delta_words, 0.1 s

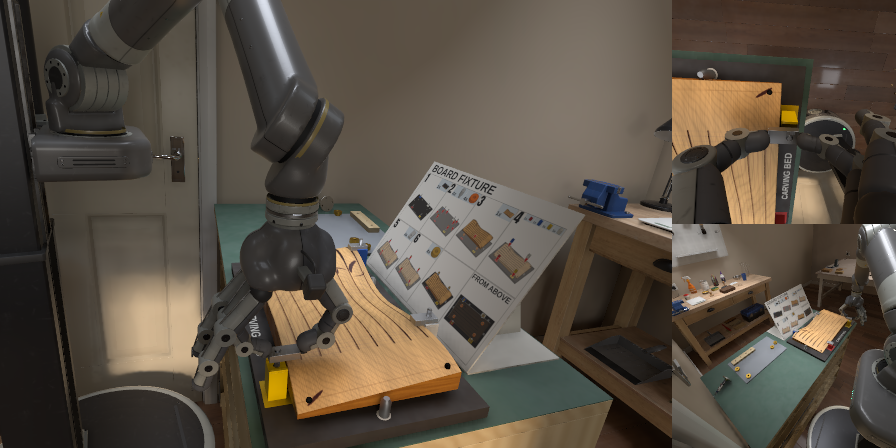R -39 321 437, 0 100 0, -95 0 -32, 32, tips 0 -29 158, 30 100 173, 0 26 160, -30 100 173. Base. Camera 407, 3 32 95, 100 -9 0

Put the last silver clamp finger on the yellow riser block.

R down 7 close 15t500503499i500500500m500494497r500500500 B500500500
